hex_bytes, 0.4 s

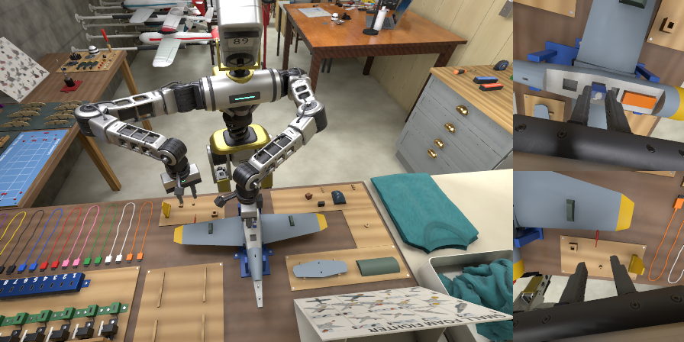R -235 675 519, 0 100 0, -90 0 -44, 36. L -26 709 454, 0 100 0, -10 0 99, 22. Base. Camera 851, 0 72 69, 100 0 0

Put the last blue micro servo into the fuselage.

800800800800800800AD57C780D8419349B17FFFFF800800800
